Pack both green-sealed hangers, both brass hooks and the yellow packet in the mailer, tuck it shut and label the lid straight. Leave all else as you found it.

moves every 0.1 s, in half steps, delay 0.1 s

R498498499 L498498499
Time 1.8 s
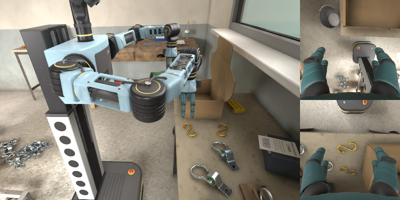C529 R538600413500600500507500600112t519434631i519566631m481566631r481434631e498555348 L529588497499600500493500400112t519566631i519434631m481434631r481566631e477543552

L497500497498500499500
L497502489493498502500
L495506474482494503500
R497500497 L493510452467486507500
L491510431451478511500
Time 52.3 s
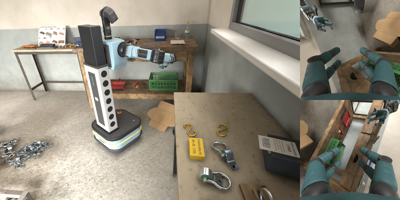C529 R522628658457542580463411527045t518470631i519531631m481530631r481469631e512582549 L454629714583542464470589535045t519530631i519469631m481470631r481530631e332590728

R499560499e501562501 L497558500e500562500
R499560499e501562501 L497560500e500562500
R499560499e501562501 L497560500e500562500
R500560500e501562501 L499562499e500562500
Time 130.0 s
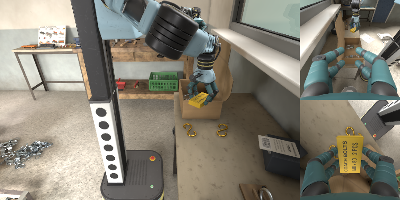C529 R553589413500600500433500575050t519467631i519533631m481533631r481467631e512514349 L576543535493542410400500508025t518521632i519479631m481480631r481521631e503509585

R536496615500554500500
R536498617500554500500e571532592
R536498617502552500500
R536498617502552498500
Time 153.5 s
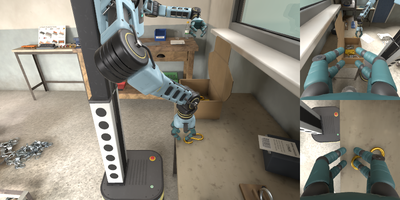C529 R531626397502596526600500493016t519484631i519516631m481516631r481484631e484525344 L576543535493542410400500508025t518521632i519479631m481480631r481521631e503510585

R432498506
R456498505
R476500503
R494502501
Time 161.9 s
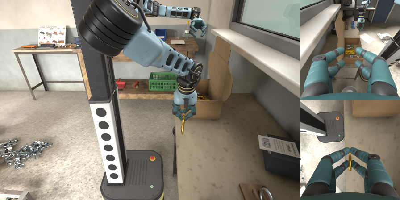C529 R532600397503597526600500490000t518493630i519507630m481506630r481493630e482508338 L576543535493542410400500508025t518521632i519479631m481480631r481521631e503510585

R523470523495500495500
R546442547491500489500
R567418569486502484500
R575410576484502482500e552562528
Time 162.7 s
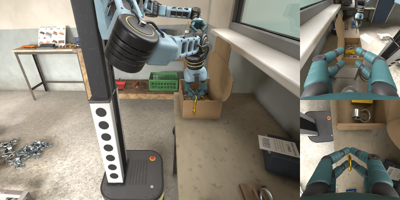C529 R547583411513598515599488490000t518493630i519507630m481506630r481493630e492520343 L576543535493542410400500508025t518521632i519479631m481480631r481521631e503510585

R565456609486502486500
R560474620488502485500
R557490628488500487500
R554498635490500487500
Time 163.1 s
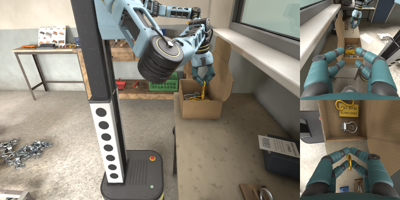C529 R558576427521598507598480490000t518493630i519507630m481506630r481493630e508532358 L576543535493542410400500508025t518521632i519479631m481480631r481521631e503509585

R554504637491500489500e586524635
R552506637491500489500
R549514629493500489500
R544526616493500489500
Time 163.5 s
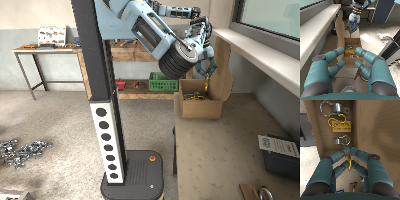C529 R568576448526597501596474491000t518493630i519507630m481506630r481493630e522538379 L576543535493542410400500508025t518521632i519479631m481480631r481521631e503509585

R532550587
R523574558497500494500
R511598529
R503612512
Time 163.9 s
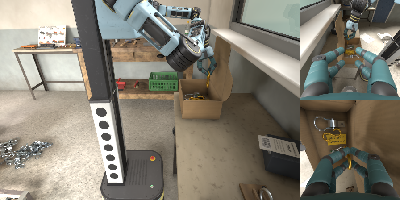C529 R574582464530595497595470492000t518493630i519507630m481506630r481493630e527539395 L576543535493542410400500508025t518521632i519479631m481480631r481521631e503509585

R492614501502500504500e480522514
R480604498503500510500e481520512
R458582499503500522500
R438560501504500534500
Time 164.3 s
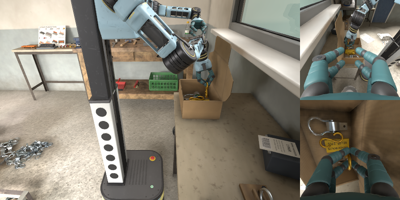C529 R574599466529596497595471492000t518493630i519507630m481506630r481493630e524542399 L576543535493542410400500508025t518521632i519479631m481480631r481521631e503509585

R428548502505498544500
R430548502506500550500r500503499
R440552501506500550500
R452554502504500548500m500497499
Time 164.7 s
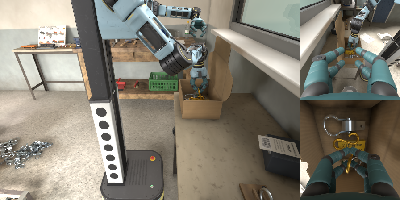C529 R564608466509600499599491492000t518493630i519507630m481507630r481493630e522545400 L576543535493542410400500508025t518521632i519479631m481480631r481521631e503509585

R462558500503500544500r500505498
R470564498503500542500t500501499m500494499r500512496
R479556496504500532500t500499500i500499500m500498501r500517495
Rt500495500i500505500m500506502r500506497
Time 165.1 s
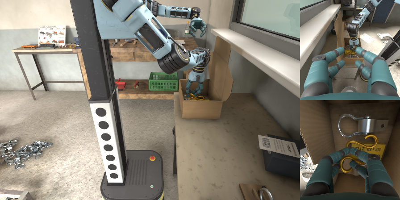C529 R557615467486599500599514492000t518493630i519507630m481505628r481483634e521545406 L575543535493542410400500508025t518521632i519479631m481480631r481521631e503509585

Rt500492501i500508501m500509502r500495500
Rm500508501r500494500
hold
Rt500494500i500507500m500507500r500494500
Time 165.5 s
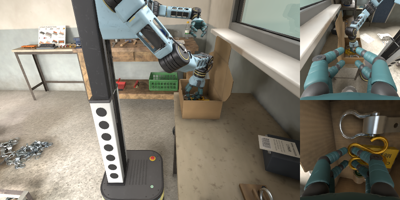C529 R556620467478597502597522492010t519486631i519513631m481513631r481487631e521545409 L576543535493542410400500508025t518521632i519479631m481480631r481521631e503509585

R500498498t500486500i500515500m500515500r500486500
R500496498t500488500i500513500m500513500
R498494498
R498492498i500505500
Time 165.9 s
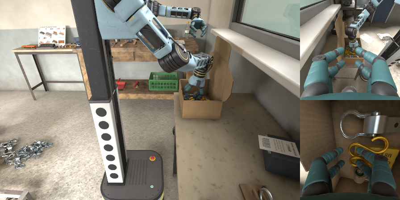C529 R556619467478597502597522492034t519474631i519524631m481525631r481476631e521545409 L576543535493542410400500508025t518521632i519479631m481480631r481521631e503509585

R498492498
R498492498
R498492498
R498492498i500499500
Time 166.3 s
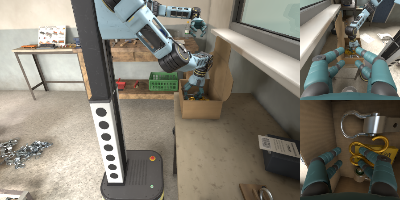C529 R556618467478598502597522492040t519472631i519528631m481528631r481472631e521545408 L576543535493542410400500508025t518521632i519479631m481480631r481521631e503509585

hold
hold
R498498498
hold
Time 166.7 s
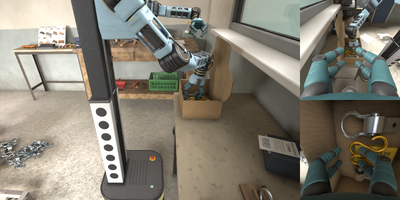C529 R556617467478597502597522492040t519472631i519528631m481528631r481472631e521545408 L576543535493542410400500508025t518521632i519479631m481480631r481521631e503509585

hold
R498454498 L515496456
R498408498 L534494411
R497372494e522482463 L548492376500502500500
R498364484502496500500t500506500i500495500m500495500r500505500 L556490358
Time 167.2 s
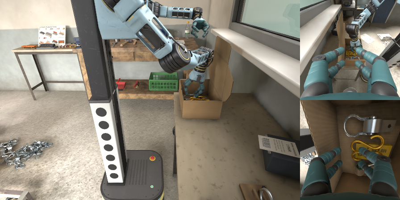C529 R556610467478598502597522492040t519472631i519528631m481528631r481472631e522545406 L579543528492542410400500508025t518521632i519479631m481480631r481521631e505511584

R500374462504488500500 L557488354
R501390437506478497500t500506500i500495500r500505500 L554488363
R501410409510468497500i500496500m500496500r500504500 L538490399
R501426387511458495500t500504499i500494499m500495499r500505499 L521492439
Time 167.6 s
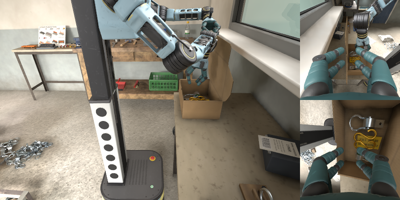C529 R557591462480598503598521499028t519478631i519523631m481524631r481477631e524542398 L588542507491542410400499510025t518521632i519479631m481480631r481521631e516517576

R501438371513454494500t500501500i500498500m500497500r500502500e495456376
R502442365513452494500e489446370
R502444363513450494500
R504444363515450494500i500501500
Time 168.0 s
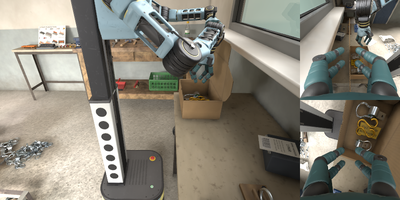C529 R557581443482598506596516524024t519480631i519520631m481520631r481479631e523537380 L590541502492542410400500509025t518521632i519479631m481480631r481521631e520518573

R504444363515450494500
R504444363515450492500
R504444367513450492500
R503446373513450492500
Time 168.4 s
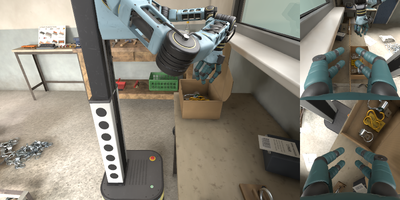C529 R558572422484598510586509549025t519480631i519521631m481520631r481479631e517529362 L590541501492542410400500509025t518521632i519479631m481480631r481521631e520518572

R505454393513450490500
R506464417511452491500
R506478449507464493500
R503488473
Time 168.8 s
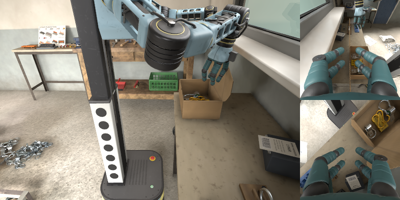C529 R560566406486598513571501571025t519480631i519521631m481520631r481479631e509521351 L590541501492542410400500509025t518521632i519479631m481480631r481521631e520518572

hold
hold
hold
hold
R502498500501486494500 L494508483
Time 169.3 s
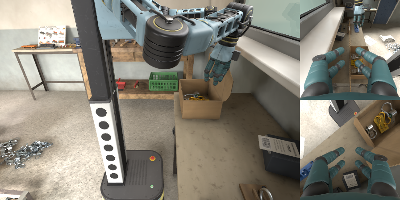C529 R560565404486598513566499575025t519480631i519521631m481520631r481479631e508519349 L590541501492542410400500509025t518521632i519479631m481480631r481521631e520518572

R508496501503472490500 L494516464
R512494503506458485500 L492522449
R514494502506454483500 L493524442e510510485
R514496502506452483500 L493526442
